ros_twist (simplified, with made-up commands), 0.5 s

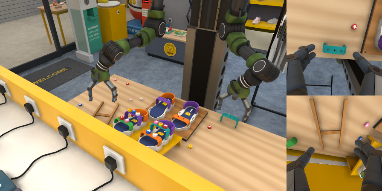R 573 -231 103, 26 21 -94, -48 88 6, 103, tips 0 -61 146, 12 60 146, -12 59 146. L 286 303 75, 12 0 -99, -1 -100 0, 97, tips 0 58 145, 12 -56 146, -12 -56 146. Base. Camera 1102 438 691, -64 -51 -57, -60 80 -3

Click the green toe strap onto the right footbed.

right_twist: {linear: {x: 0.144, y: -0.215, z: -0.042}, angular: {x: -0.15, y: 0.10, z: 0.26}}
right_gripper: {position: 0.103}
right_thumb: {thumb_x: 0.000, thumb_y: 0.000, thumb_z: 0.000}
right_index: {index_x: 0.000, index_y: 0.000, index_z: 0.000}
right_middle: {middle_x: 0.000, middle_y: 0.000, middle_z: 0.000}
left_twist: {linear: {x: 0.001, y: 0.000, z: 0.000}, angular: {x: 0.00, y: 0.00, z: 0.00}}
left_gripper: {position: 0.097}
left_thumb: {thumb_x: 0.000, thumb_y: 0.000, thumb_z: 0.000}
left_index: {index_x: 0.000, index_y: 0.000, index_z: 0.000}
left_middle: {middle_x: 0.000, middle_y: 0.000, middle_z: 0.000}
cmd_vel: {linear: {x: 0.000, y: 0.000}, angular: {z: 0.000}}
